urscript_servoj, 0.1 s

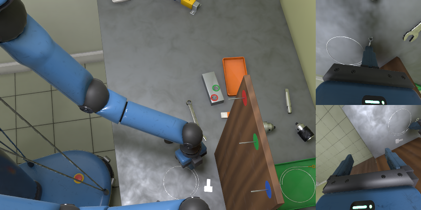R joints -15 31 78 0 -109 15, 592 -80 221, 0 0 -100, 0 100 0, 94. L joints -3 22 55 6 -71 -44, 569 167 14, 10 -10 -99, 72 70 0, 0. Torso joints 766. Base. Camera 550 -280 1485, -9 40 -91, 98 21 0
servoj([-0.2592, 0.5380, 1.3618, -0.0001, -1.9000, 0.2593]) # right
rq_move(0) # right
servoj([-0.0570, 0.3781, 0.9536, 0.0978, -1.2317, -0.7688]) # left
rq_move(255) # left
set_torso([0.766])
set_base([0.000, 0.000, 0.0000])

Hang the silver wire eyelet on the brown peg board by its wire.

servoj([-0.0569, 0.3784, 0.9517, 0.0985, -1.2298, -0.7694]) # left
set_base([0.000, 0.000, 0.0002])
